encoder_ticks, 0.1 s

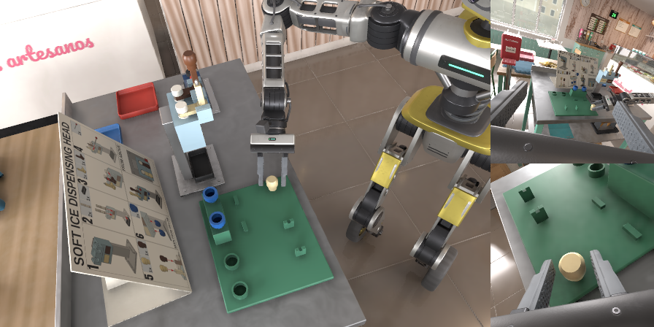R joints 81 81 -100 118 -108 22 9, 477 -260 38, 64 45 -62, 58 -82 0, 46. L joints 32 54 40 112 -63 88 -8, 348 337 395, 59 -80 -7, -80 -60 8, 110. Torso joints 391. Camera 895 131 833, -41 -48 -78, -66 75 -11
2966,2966,910,3390,817,2300,2151,46,2409,2662,2507,3318,1331,3053,1955,110,391

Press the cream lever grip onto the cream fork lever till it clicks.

2966,2966,911,3390,817,2301,2151,6,2409,2662,2506,3318,1331,3053,1955,110,391
